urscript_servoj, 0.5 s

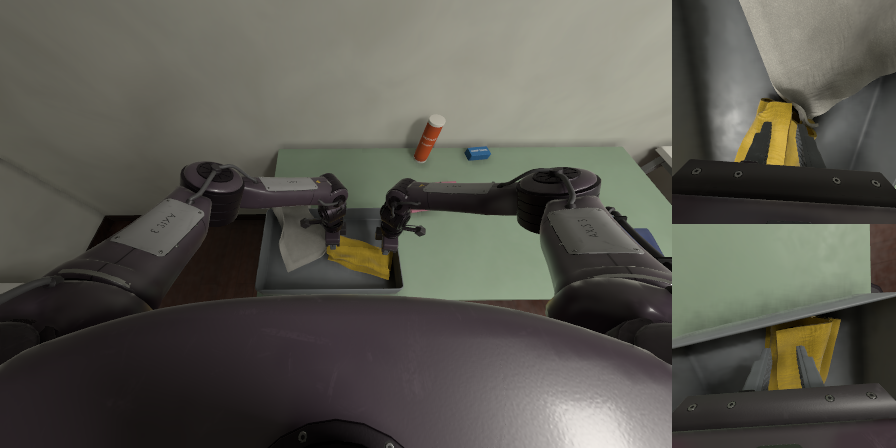R joints 67 29 -114 77 -57 -10 56, 427 -181 88, -8 -5 -100, -99 12 7, 30. L joints 67 2 -115 57 -58 -3 59, 448 10 88, -8 0 -100, 100 1 -8, 30. Torso joints 939. Base. Head 0 62. Camera 122 -2 851, 47 0 -89, 0 -100 0
servoj([1.1770, 0.5027, -1.9904, 1.3414, -0.9891, -0.1787, 0.9788]) # right
rq_move(185) # right
servoj([1.1623, 0.0269, -2.0132, 0.9923, -1.0144, -0.0507, 1.0343]) # left
rq_move(185) # left
set_torso([0.939])
set_base([0.000, 0.000, 0.0000])
set_head([0.0008, 1.0822])

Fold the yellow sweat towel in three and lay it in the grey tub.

servoj([1.1073, 0.4500, -2.0055, 1.2151, -0.9239, -0.1678, 0.9241]) # right
servoj([1.0793, -0.0575, -2.0485, 0.8078, -0.9606, -0.0212, 0.9689]) # left
set_base([0.000, 0.000, 0.0001])
